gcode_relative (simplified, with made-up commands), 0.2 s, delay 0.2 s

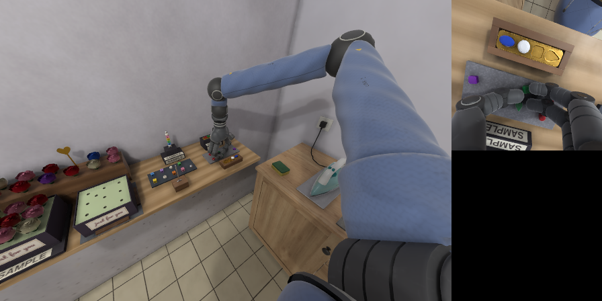R 752 -285 14, 0 0 -100, -41 91 0, 5, tips 0 -16 159, 15 13 160, -15 10 159. Camera 136 -42 530, 74 -33 -59, -41 -91 0

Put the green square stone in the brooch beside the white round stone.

G91 G1 X0.6 Y0.2 Z2.0 A0.0 B0.0 C0.0 S0.0
